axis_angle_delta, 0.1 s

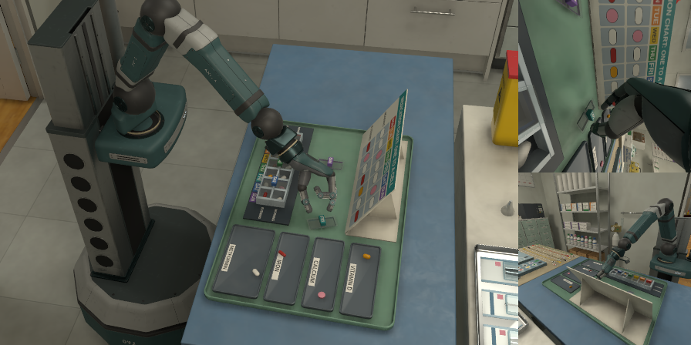R 623 -264 48, 18 -61 -77, 96 29 0, 19, tips 15 23 125, 15 71 125, 6 43 74. Base. Camera 780 -1377 1275, -19 69 -70, 97 23 -3

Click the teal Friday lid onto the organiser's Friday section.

position: 0.7 -0.7 -0.8; rotation: 0.00 0.00 -1.00 0.5; gripper: 1.1; thumb: 0.0 0.6 0.0; index: 0.0 -0.5 0.0; middle: 0.0 0.0 0.0
base: 0.0 0.0 0.0
